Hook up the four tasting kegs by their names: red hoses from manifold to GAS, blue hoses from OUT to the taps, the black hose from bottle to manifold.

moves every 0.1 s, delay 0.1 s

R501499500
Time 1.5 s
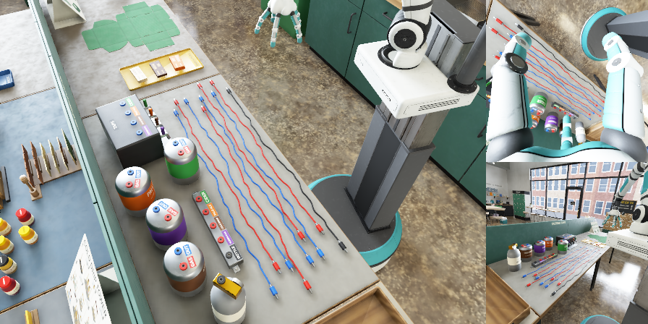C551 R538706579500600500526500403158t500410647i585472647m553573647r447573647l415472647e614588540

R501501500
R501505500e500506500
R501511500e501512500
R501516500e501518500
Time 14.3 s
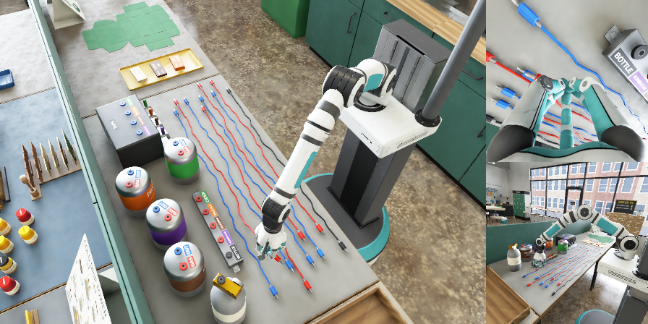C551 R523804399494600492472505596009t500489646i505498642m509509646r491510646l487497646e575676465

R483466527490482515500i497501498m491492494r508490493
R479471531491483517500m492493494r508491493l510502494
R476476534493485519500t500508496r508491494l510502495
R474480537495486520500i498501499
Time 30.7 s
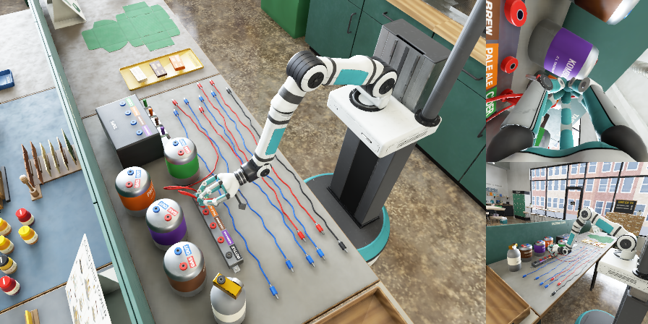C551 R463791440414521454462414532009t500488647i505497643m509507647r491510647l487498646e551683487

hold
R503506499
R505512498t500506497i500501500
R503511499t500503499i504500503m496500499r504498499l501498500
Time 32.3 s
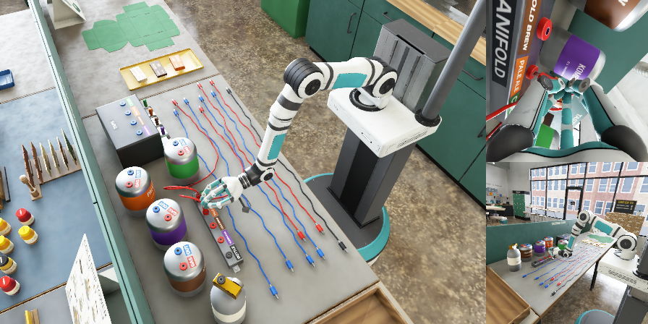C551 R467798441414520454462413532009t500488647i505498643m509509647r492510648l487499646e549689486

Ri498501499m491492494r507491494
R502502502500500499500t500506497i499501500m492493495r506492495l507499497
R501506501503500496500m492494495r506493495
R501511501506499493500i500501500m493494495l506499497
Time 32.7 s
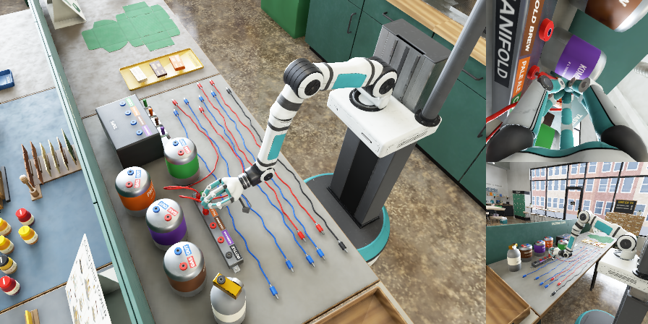C551 R467799441414521454462414533009t500488647i505498643m509508647r491510648l487499646e549689486

R502515501507499491500t500505497m493495496r505493496l506498498
R502518501507500490500t500503498i501499501m493494496r504493496l505496499
R502520500507500490500i501498501m493494496r503492496l504494500
R502522501507500490500
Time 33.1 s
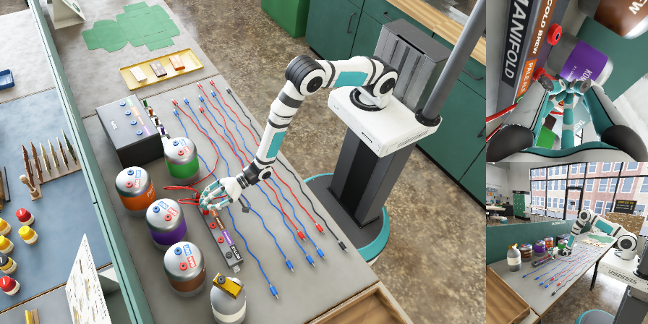C551 R466801440417532455454415525011t500492645i505501643m511512649r493515648l488505644e550686486

R502524502506499490500
R502525503505499491500m491491494r503488495l504490501
R504525505i500494502r503486495l504489501
R505524506t500498502i499494501m490489493r503485494l505488501
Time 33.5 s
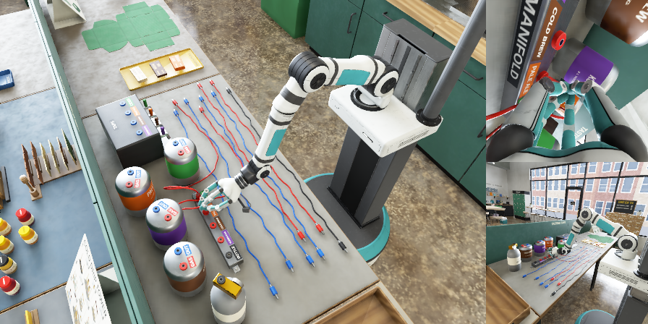C551 R467802439420541456447417520012t500496643i505505642m512514650r494518649l488509643e551684486

R501514504
R499506503
R498505503t500498501i499494501r502486494
Ri500494502m491492495r502488496l504489501
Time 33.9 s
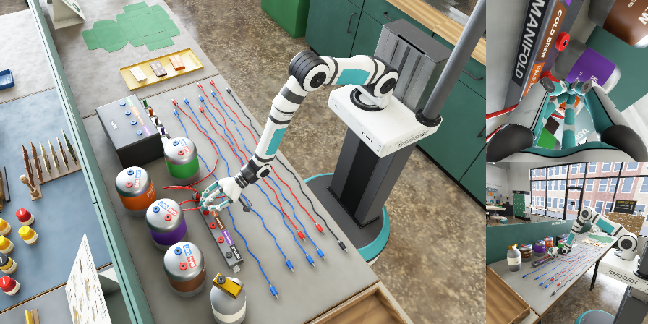C551 R467803440421543457445418519012t500494645i506504643m512512650r495517649l488508644e552682487

Rt500499500i501495502r501489496l503490501
Ri502495502m492494495r501490496l502490501
R500507502t500499501i502496502m492494496r502491496l501493501
R500503502t500491502i510493503m498502497r497499498l494491502
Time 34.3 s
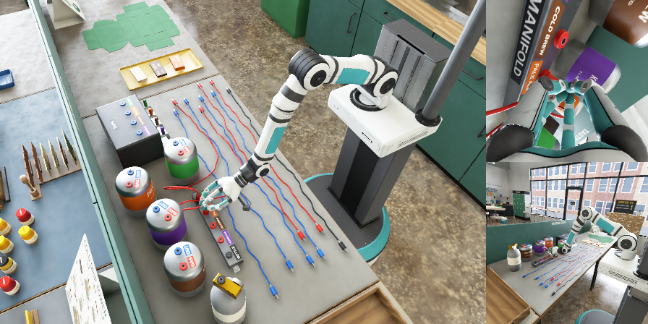C551 R467802440421544457445419519012t500492645i506501643m512511649r494516649l488506644e552682487

R500498502t500478502i525489504m508515498r487512499l480487503
R500497502t500469502i535486503m514524498r481520499l471484503
R501496502t500473501i530489501m516525499r481521499l472484501
R506492505t500480499m512518499r488514499l483490500
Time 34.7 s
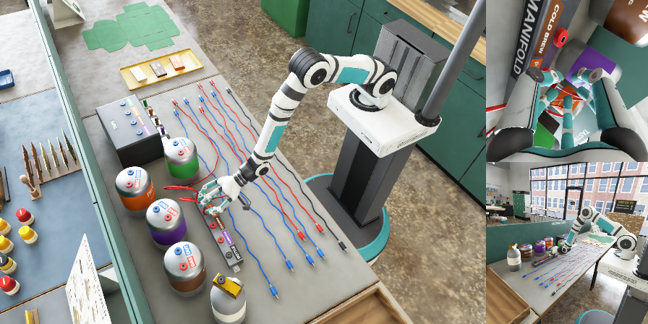C551 R467802441422546457443419518048t500468647i530491647m519525647r482527648l469493647e553680488

R514490508500501499500t500491499m505508499r495506499
R521488511498503493500m501502500
R526485512495506487500
R531481513493509482500
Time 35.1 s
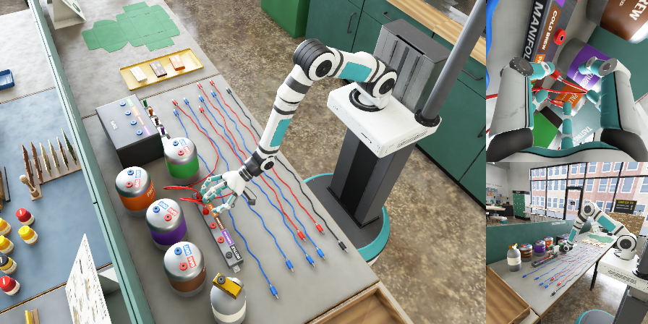C551 R474797444424550459438424522074t500455646i542486646m527537646r474536647l457486647e556674489

R537478511491510479500
R541475507491511478500
R544474502491512477500
R546472495491513477500
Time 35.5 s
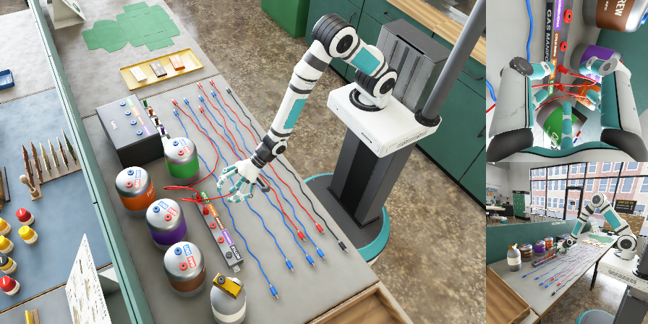C551 R493786448438569463423454544074t500455646i542486646m526536646r474536647l457486647e572652496

R547471490492513478500
R548471483493514478500
R548471478494514478500
R542475477496512481500
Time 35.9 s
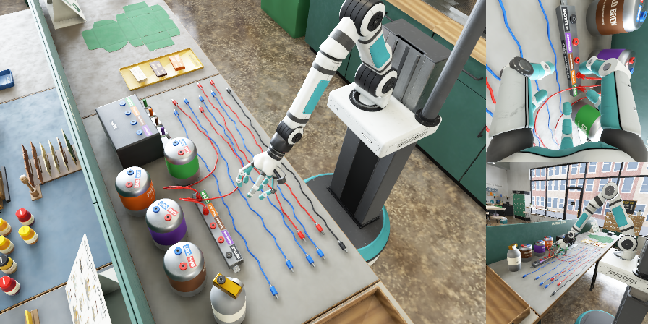C551 R512776442453581465423482562074t500455646i542486646m526536646r474536647l457486647e586643499

R534480479498510485500
R530482479499509487500
R535480474499511486500
R543477468500514483500
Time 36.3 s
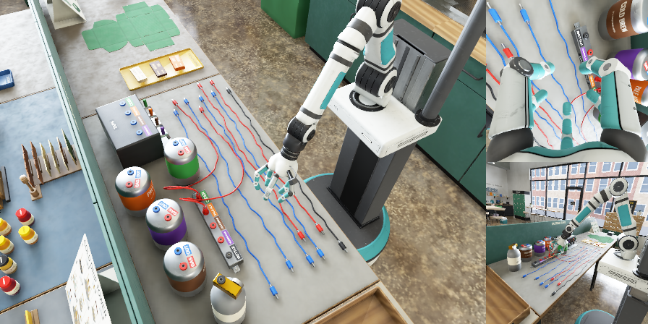C551 R528767433468589469433501574074t500455646i542486646m526536646r474536647l457486647e597638502

R546475463503515482500
R546476461505516483500
R545479460506517484500
R544481459508517485500
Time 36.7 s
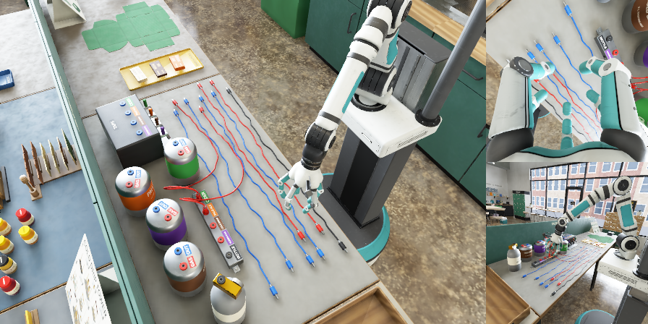C551 R548757416484597480454511588074t500455646i542486646m526536646r474536647l457486647e603637499

R542484459510516488500
R539489462510515491500
R531496471508512494500
R521503481505507496500
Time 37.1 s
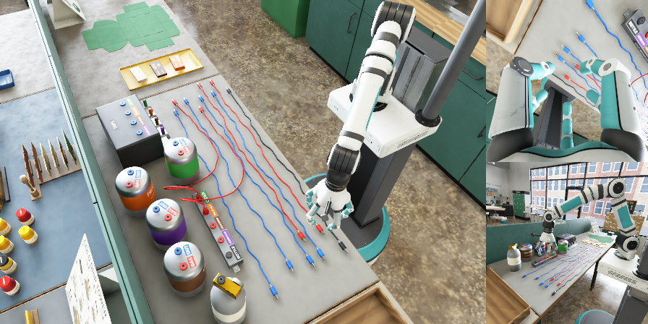C551 R566752399497600497478503598074t500455646i542486646m526536646r474536647l457486647e604642487

R511504490502503498500
hold
R501499501
hold
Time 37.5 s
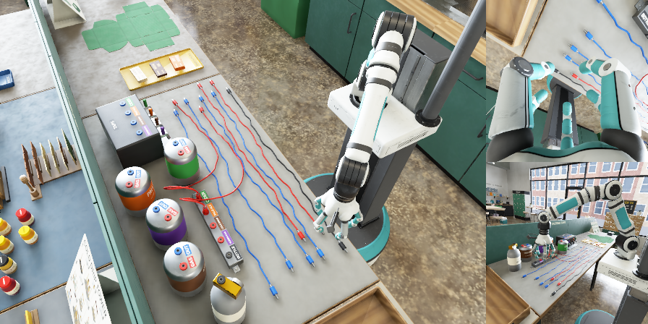C551 R570753395500600500482500598074t500455646i542486646m526536646r474536647l457486647e604645480

hold
B500495500
B500483500
B500467500
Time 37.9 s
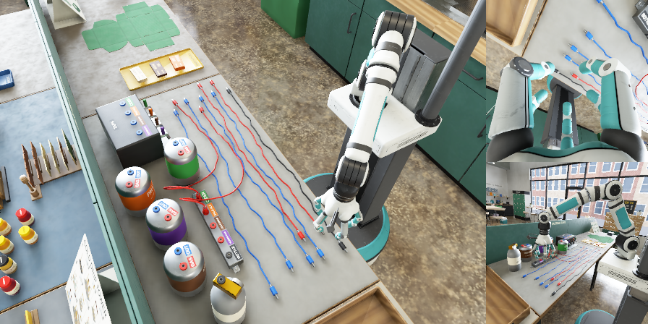C551 R570753396500600500482500598074t500455646i542486646m526536646r474536647l457486647e604645481

B499454500
B499447499
B499445499
B500447500
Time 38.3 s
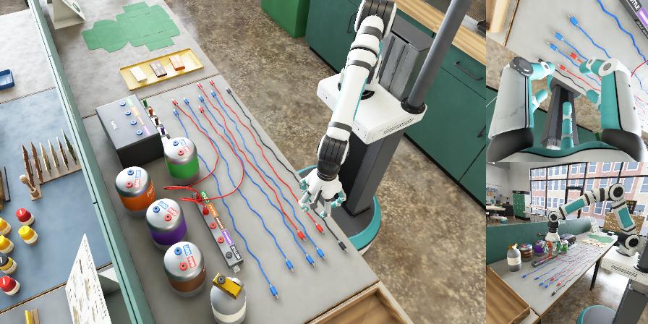C551 R560753415500600500483500598074t500455646i542486646m526536646r474536647l457486647e595645498

B500454500
B500466500
B500480500
hold
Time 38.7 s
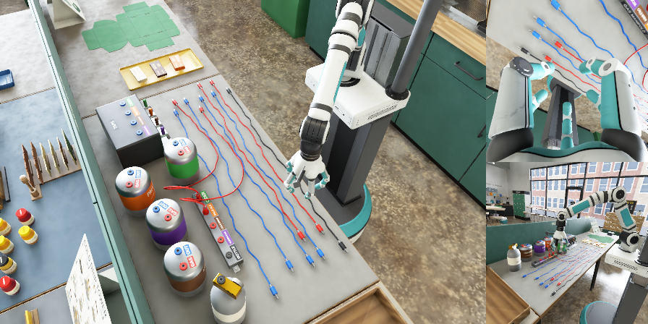C551 R551753431500600500482500598074t500455646i542486646m526536646r474536647l457486647e586645515

hold
hold
hold
hold
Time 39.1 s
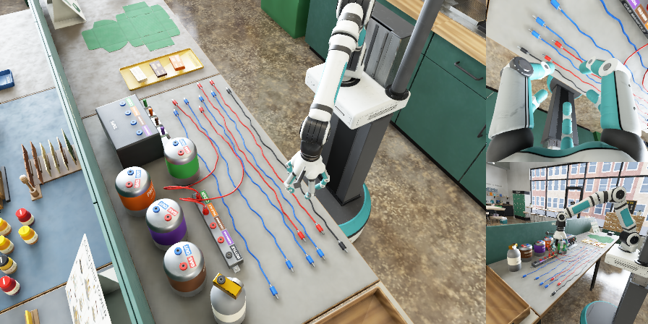C551 R552753431500600500482500598074t500455646i542486646m526536646r474536647l457486647e585645516

hold
hold
hold
R501500501499500500500
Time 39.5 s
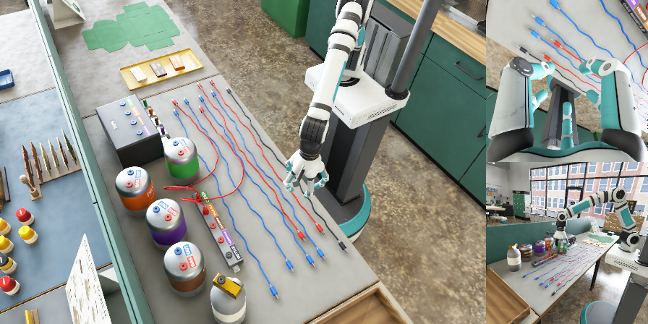C551 R551753431500600500482500598074t500455646i542486646m526536646r474536647l457486647e585645517

R500504501
R500522501
R501543501
R501555500501500500500
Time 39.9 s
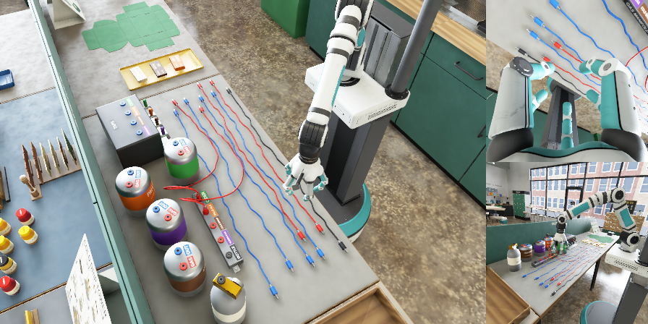C551 R551764431500600499482501598074t500455646i542486646m526536646r474536647l457486647e583648513

R501559501
R500559501
R500555502
R501546501
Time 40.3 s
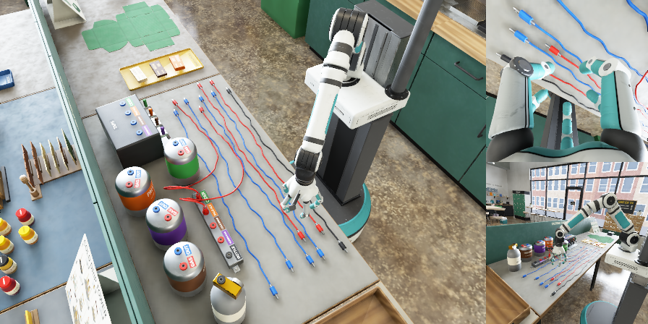C551 R551787431500600501482499598074t500455646i542486646m526536646r474536647l457486647e580656504

R501535501
R501522502
R500511502
R500503501
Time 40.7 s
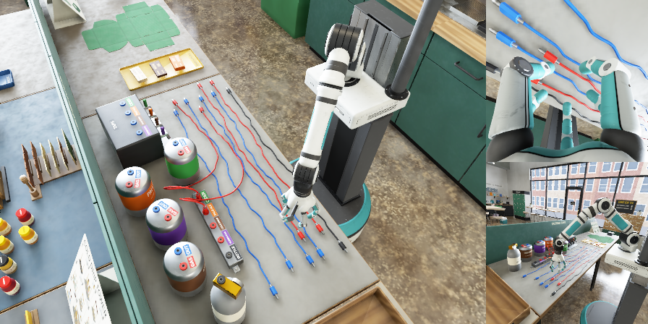C551 R551801431500600500482500598074t500455646i542486646m526536646r474536647l457486647e577664497

R500500501
hold
hold
R498505505507500501500
R495512509514500502500
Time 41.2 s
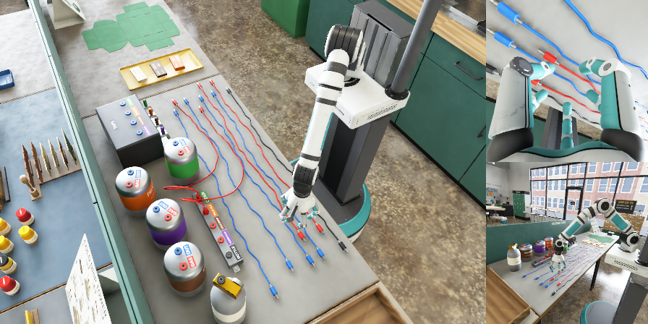C551 R551802431500600501483499598074t500455646i542486646m526536646r474536647l457486647e577665497

R493517510517501503500
R493518510516501503500
R495518508512500503500
R497516506508500502500
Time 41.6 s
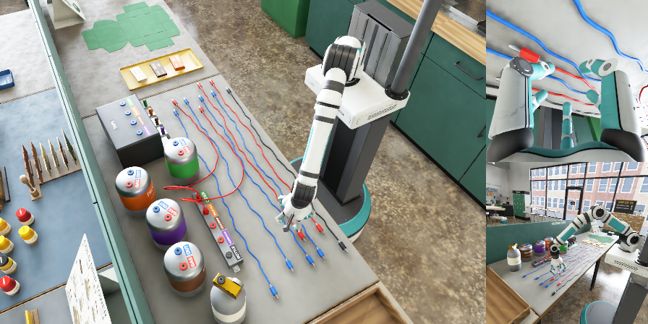C551 R548810436496597525484474595074t500455646i542486646m526536646r474536647l457486647e576676490

R499514503
R500511502
R501506501
R500503501
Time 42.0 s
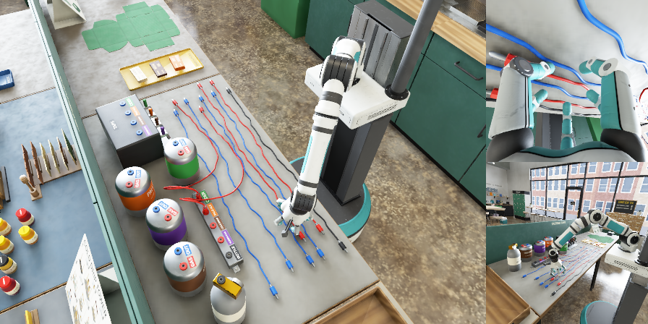C551 R547816437495595530484469594074t500455646i542486646m526536646r474536647l457486647e575684486

R497502499
R493501498
R490501497
R490501497t500497501
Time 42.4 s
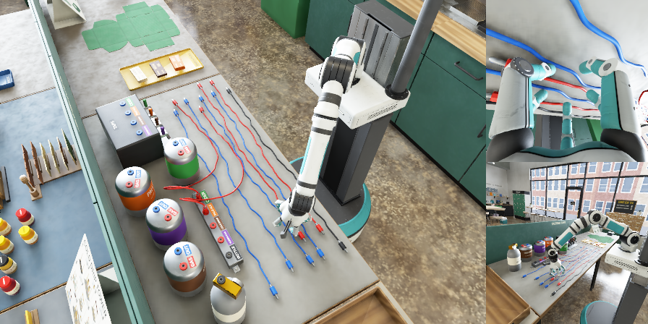C551 R545816435495595530484470594072t500457646i542486646m526536646r474536647l457486647e574685486

R490500497t500496502
R491499497t500495502
R494493499t500495502
R499486500t500495501
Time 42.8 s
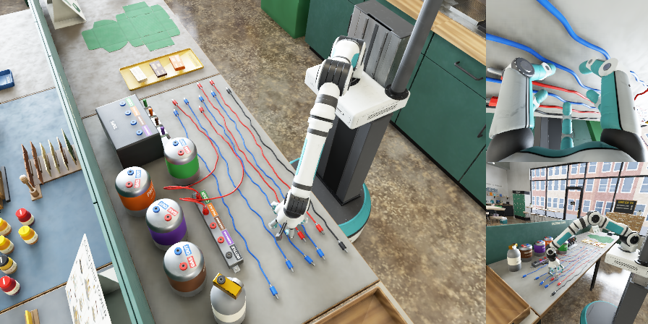C551 R542816433495595530484470594073t500456647i542486646m526536646r474536647l457486647e573687485

R507479500494500499500t500498500
R514476499488500498500t500501499
R516475499485500498500t500502499
R517479498485501497500
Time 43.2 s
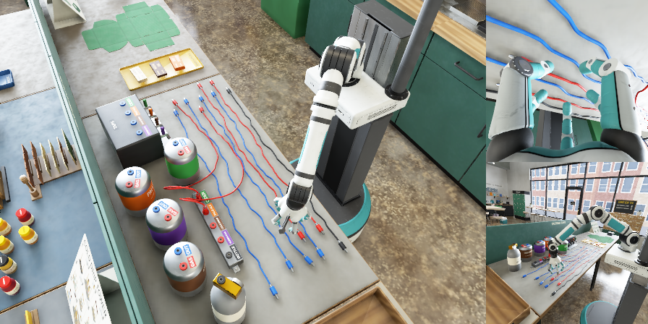C551 R545807432497598518484481597075t500453647i542486646m526536646r474536647l457486647e574678490

R515484498487501497500t500501500
R511490499490500498500
R506495500494500499500
hold
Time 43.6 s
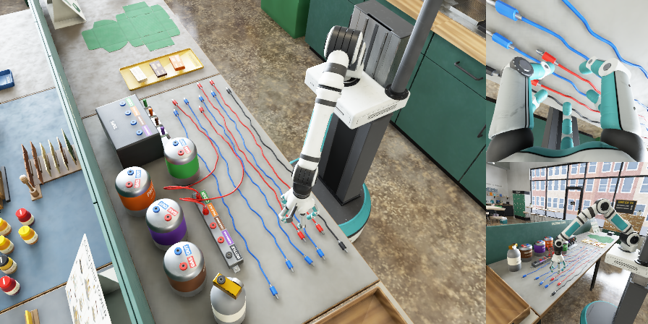C551 R551802431500600501484499599074t500455647i542486646m526536646r474536647l457486647e577666496

hold
hold
R501511497t500502500i499501500m499499500r501499500l502501500
R500523493500499500500t500506500i496502500m497496500r503496500l505502500
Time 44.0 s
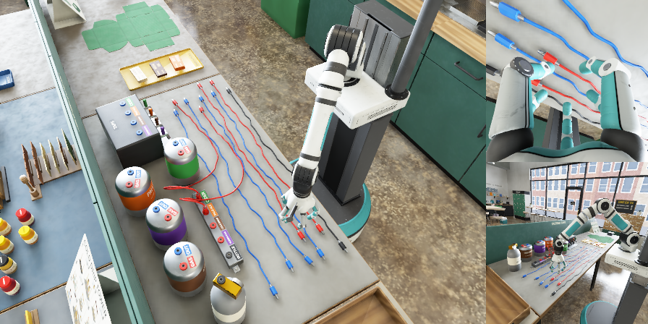C551 R551802430500600500484500599074t500455647i542486646m526536646r474536647l457486647e577665497

R500529492t500509500i492503500m495493500r505493500l508503500
R500528494t500511500i490503500m494491500r506491500l510503500
R500524497t500511500i489503500m493490500r507490500l511504500
R500519500t500511500i489503500m493490500r507490500l512504500
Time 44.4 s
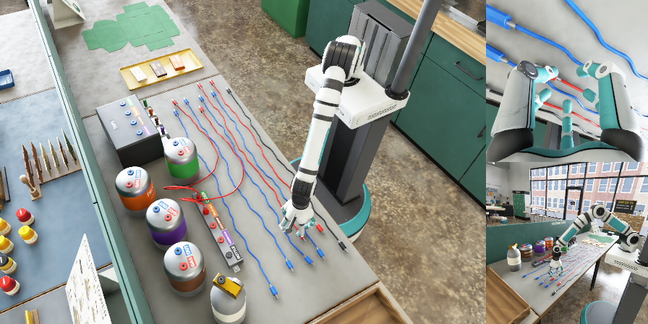C551 R551815427500600500483500599056t500465647i535489646m521529647r479529647l465489647e575675491

R500512501t500511500i489504500m493490500r507490500l512504500
R500507501t500511500i489504500m493490500r507490500l512504500
Rt500512500i489504500m493490500r507490500l501499499
Rt500512500i488504500m493490500r507490500
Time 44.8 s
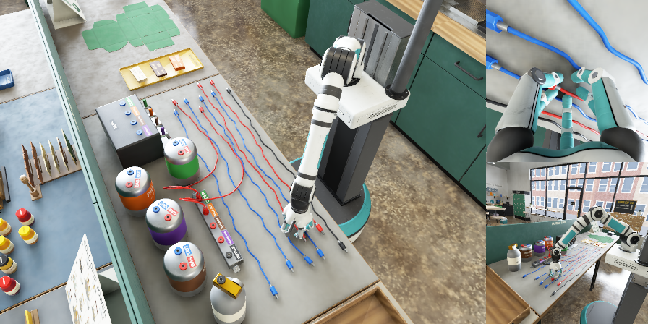C551 R551819426501600500483500599030t500477647i523493647m514518647r486519647l476494647e574679489

Rt500507499i489503500m496495500r504495499
Rt500506499i495502499m496495499r504495499
Rt500502499m498498499r503498499l501501500
Rt500510495i490503493m492489493r510490493l512504495
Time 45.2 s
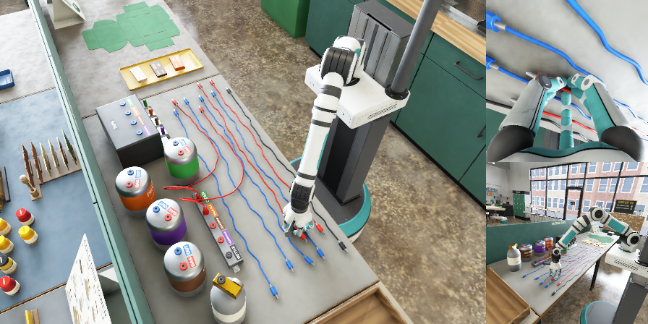C551 R551819427500600500483500599014t500487647i512496647m510512647r489512647l473491646e574679489

Rt500516490i480506486m485481485r516481485l523508489
Rt500521486i474508480m481476478r520476478l527509483
Rt500519487i478507483r518479480l520506487
Rm483479480l517505489
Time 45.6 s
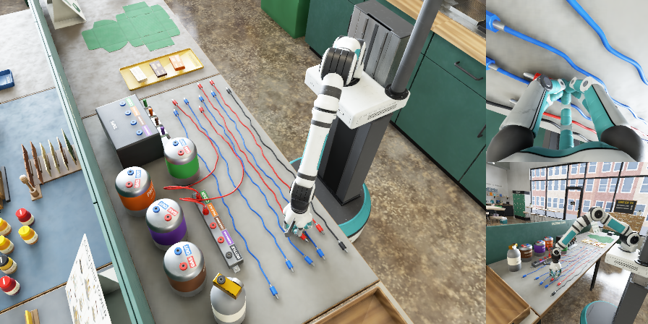C551 R551820427500600500483500599007t500490645i505499642m508509645r491509645l486496641e574679489

hold
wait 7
R501497501
R501490501
R499479502
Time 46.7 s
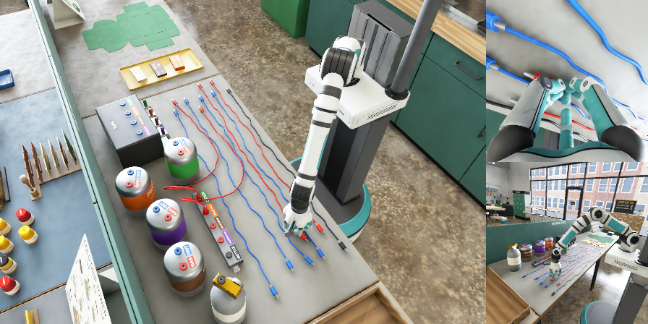C551 R551819426500600500483500599007t500490645i505499642m508509645r491509645l486496641e575679489

R498470503498498501500
R496467503494492503500
R494467503490487505500
R490465504487483507500
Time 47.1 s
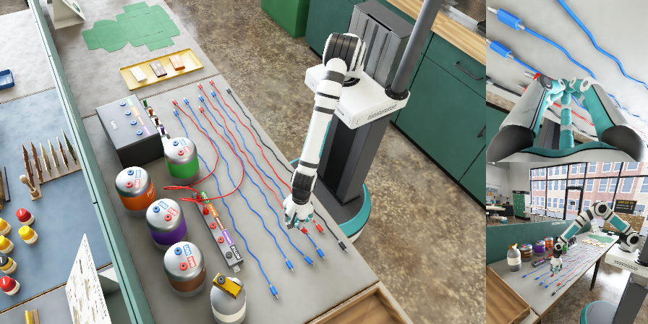C551 R549807427497600494475505597007t500490645i505499642m508509645r491509645l486496641e576670494

R487464505486481510500
R483464505486482512500
R480466505487483513500
R478470506488484514500
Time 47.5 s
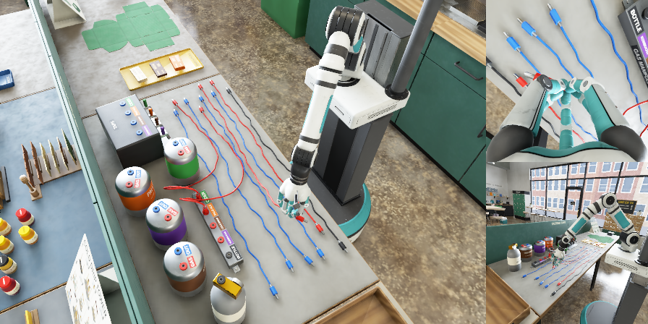C551 R542791428487595471448518583007t500490645i505499642m508509645r491509645l486496641e578656506

R477474505489486514500
R473476505490487516500
R467478507491487519500
R465483507493487520500
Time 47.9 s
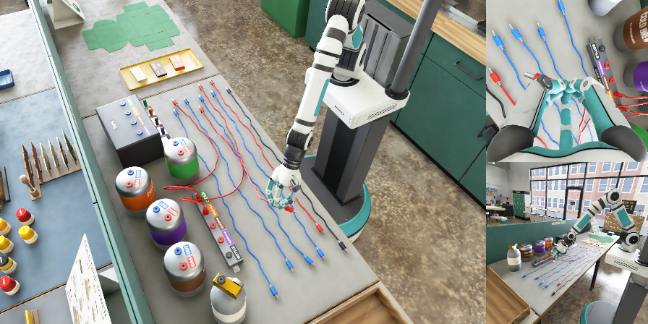C551 R531780429474584452427516567007t500490645i505499642m508509645r491509645l486496641e578648515

R464488507495490520500
R464492506497492520500
R463495505499492522500
R461499504500492524500
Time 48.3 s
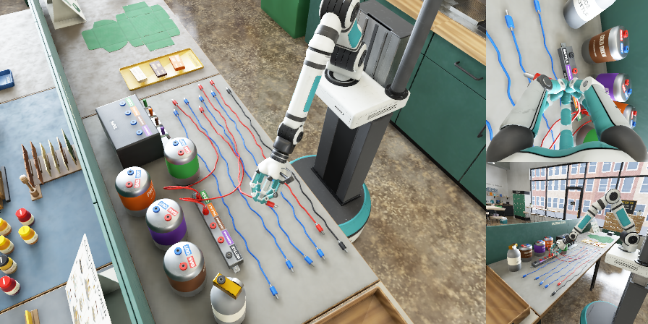C551 R514775431459570442416495554007t500490645i505499642m508509645r491509645l486496641e574648518

R461504503502493526500
R462507502504494526500
R464510501505495526500
R467513499506495525500
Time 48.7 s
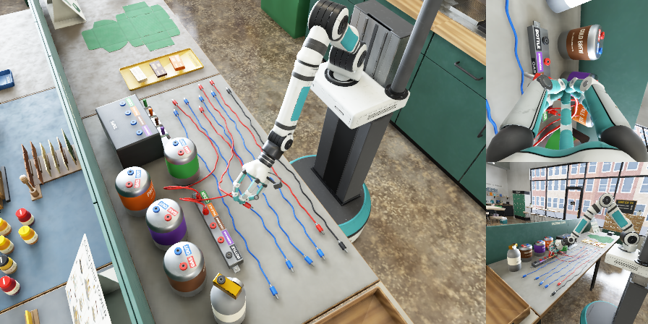C551 R496777431441553439419461544007t500490645i505499642m508509645r491508645l486496641e566655513

R469515497507496525500
R470516496508498525500
R473518494508499525500
R476518493507499523500
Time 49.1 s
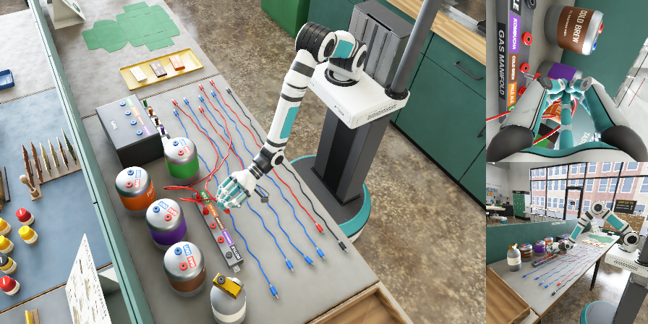C551 R481783429427535441439429533007t500490645i505499642m508509645r491508645l486496641e558669505

R481516493506499517500
R485512493504500512500
R490508495
R494505497
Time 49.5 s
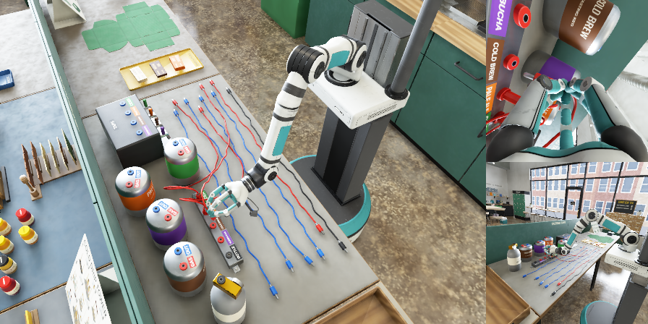C551 R473790426421521442457414527007t500490645i505499642m507509645r491508645l486496641e552684499

R497501499
R500500500500500500500
R501499501
hold
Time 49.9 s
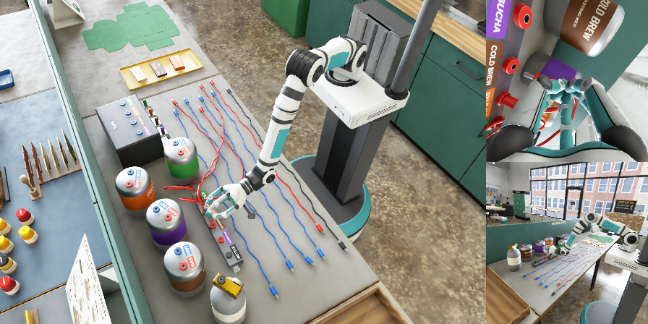C551 R472791425421521442457414527007t500490645i505499642m508509645r491508645l486496641e551687498

hold
hold
hold
hold
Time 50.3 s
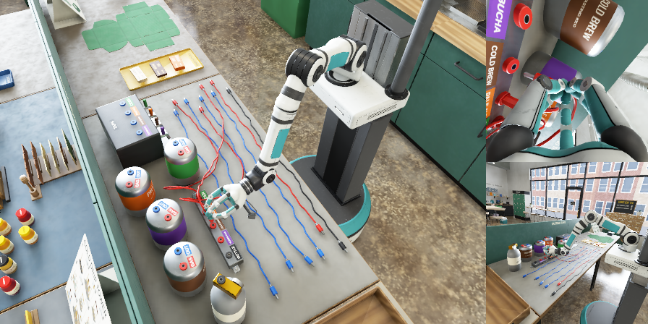C551 R472791425421521442457414527007t500490645i505499642m508509645r491508645l486496641e551687498

hold
hold
R500503500
R501507500
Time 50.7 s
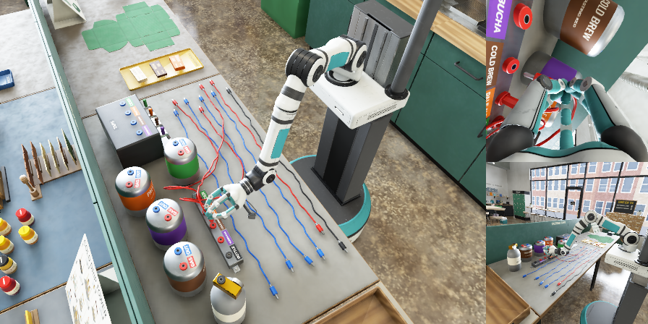C551 R472791425421521442457414527007t500490645i505499642m508509645r491508645l486496641e551687498

R501508500
R500506500
R500504501
R501503502
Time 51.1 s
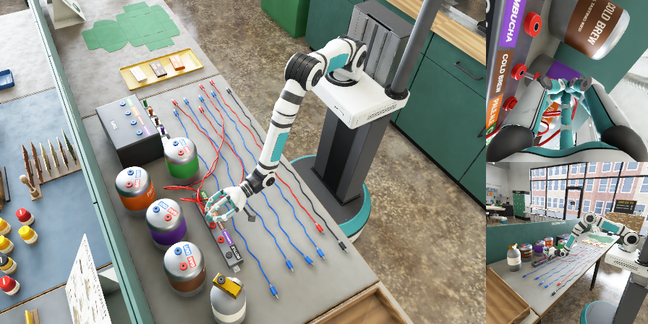C551 R472795424421521443457414527007t500490645i505499642m508509645r491508645l486496641e550690497

R501503502
R501504502
R503503503
R505503505
